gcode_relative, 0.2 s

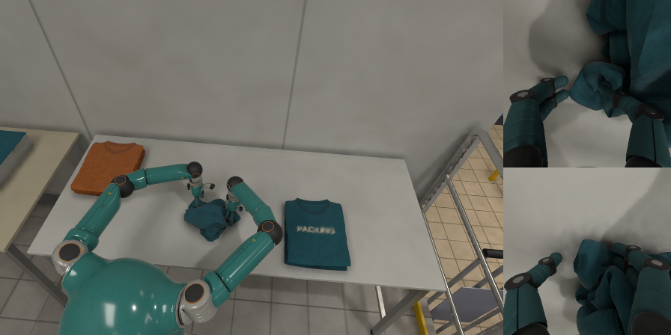R 585 -185 22, 0 -1 -100, -97 26 0, 75, tips 0 -46 145, 12 45 147, -12 46 146. L 604 10 24, 0 0 -100, -95 -30 0, 54, tips 0 36 145, 12 -35 146, -12 -35 146. Base. Camera -233 -464 1332, 65 17 -74, 29 -96 4

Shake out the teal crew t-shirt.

T1 G91 G1 X0.6 Y-0.3 Z3.4 A0.0 B0.0 C0.0 S75.8
T2 G91 G1 X-0.2 Y-0.1 Z2.7 A0.0 B0.0 C0.0 S55.4
T2 M100 (thumb) 0.0 1.1 0.9
